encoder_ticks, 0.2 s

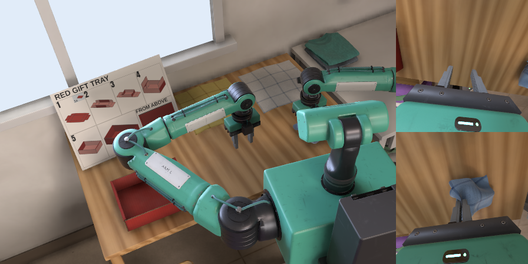R joints 90 39 -86 115 92 -93 66, 507 -136 826, 0 0 -100, 17 -99 0, 4. L joints 93 38 -82 121 98 -97 94, 462 120 873, -1 0 -100, 18 -98 0, 45. Torso joints 453. Base. Camera -546 412 2040, 68 -10 -72, -24 -97 -9
3073,2497,1065,3355,3090,988,2796,4,3110,2484,1114,3422,3158,945,3114,45,453,0,0,2048

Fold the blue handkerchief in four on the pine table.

3070,2478,1048,3354,3081,1004,2813,6,3111,2484,1115,3422,3160,944,3114,45,452,0,0,2048
